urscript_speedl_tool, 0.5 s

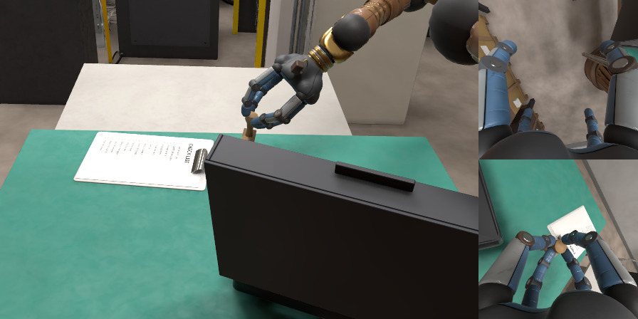R 67 630 1098, -72 66 -22, -29 0 96, 24, tips 0 -21 178, 23 -1 179, 0 23 178, -22 0 179. L 452 535 326, -10 99 2, -51 -7 86, 195, tips 0 110 179, 110 0 179, 0 -110 179, -110 0 179. Camera 814, 3 56 82, 100 -5 0

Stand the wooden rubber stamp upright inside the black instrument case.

speedl(in_tool([0.011, -0.205, -0.110, 0.06, -0.01, -0.06]), a=5) # right
rq_move(243) # right
set_thumb([0.000, 0.002, -0.002]) # right
set_index([-0.004, 0.000, -0.004]) # right
set_middle([0.002, -0.004, -0.002]) # right
set_ring([0.004, 0.000, -0.004]) # right
speedl(in_tool([0.001, 0.000, 0.000, 0.00, 0.00, 0.00]), a=5) # left
rq_move(0) # left
set_thumb([0.000, 0.000, 0.000]) # left
set_index([0.000, 0.000, 0.000]) # left
set_middle([0.000, 0.000, 0.000]) # left
set_ring([0.000, 0.000, 0.000]) # left
